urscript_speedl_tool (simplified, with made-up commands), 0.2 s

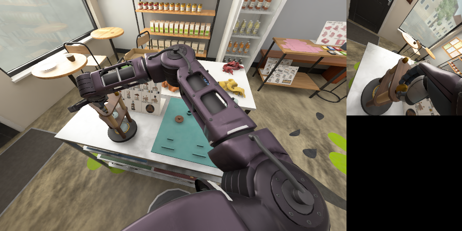R -315 390 347, 1 100 3, -67 -2 74, 14, tips 12 25 104, 20 51 105, 5 53 105, -9 36 47, -18 35 43. Base. Head -28 52. Camera 1505, 0 78 62, 100 0 0

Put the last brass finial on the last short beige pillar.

speedl(in_tool([0.001, 0.001, 0.040, 0.00, 0.00, 0.00]), a=5)
rq_move(255)
set_thumb([0.000, 0.000, 0.000])
set_index([0.000, 0.000, 0.000])
set_middle([0.000, 0.000, 0.000])
set_ring([0.000, 0.000, 0.000])
set_little([0.000, 0.000, 0.000])
set_base([0.000, 0.000, 0.00])
set_head([0.00, 0.00])
